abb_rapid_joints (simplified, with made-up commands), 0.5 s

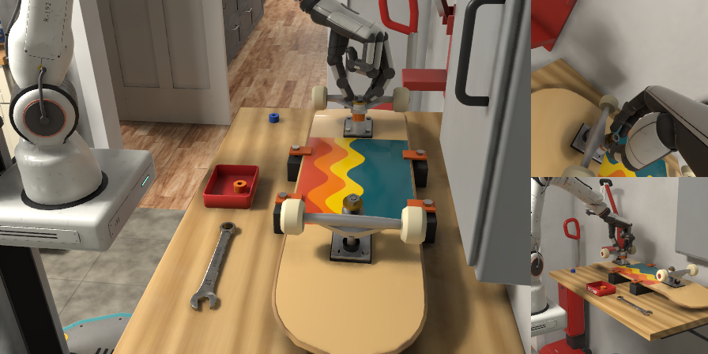R joints -28 10 104 -58 50 42, 643 192 143, 5 -20 -98, 100 -7 7, 19, tips 21 46 176, 34 86 178, 9 87 178, -14 58 87, -31 57 80. Torso joints 492. Base. Camera 647 -903 573, -16 85 -50, 99 16 -4
MoveAbsJ [-28.0,10.1,103.6,-57.6,50.3,42.2], v10, fine, tool0;
g_MoveTo 19.3;
Set_thumb [20.9,46.2,176.1];
Set_index [33.8,86.5,178.2];
Set_middle [8.9,87.1,178.1];
Set_ring [-13.9,58.1,87.3];
Set_little [-31.1,57.1,80.0];
Set_torso [492.2];
Set_base [0.0,0.0,0.0];

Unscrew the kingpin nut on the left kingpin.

MoveAbsJ [-35.7,25.0,86.6,-78.9,93.1,69.7], v200, fine, tool0;
g_MoveTo 19.9;
Set_thumb [21.0,46.5,176.1];
Set_index [33.8,87.4,178.2];
Set_middle [8.9,87.2,178.1];
Set_ring [-13.9,58.2,92.3];
Set_little [-30.3,57.0,83.1];
Set_base [-0.1,0.0,0.0];
